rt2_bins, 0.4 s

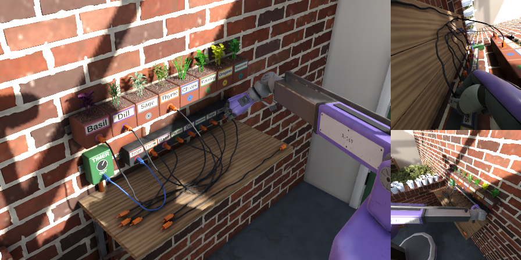R 801 -282 88, 60 -6 -80, 10 99 0, 0, tips 18 44 123, 17 53 120, 7 34 73, -8 29 67, -17 31 59. Base. Camera -27 817 878, 58 -62 -53, -73 -68 0

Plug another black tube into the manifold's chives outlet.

0 127 128 129 128 128 128 229 127 115 129 126 138 130 128 130 135 128 129 133 127 129 132 128 128 128
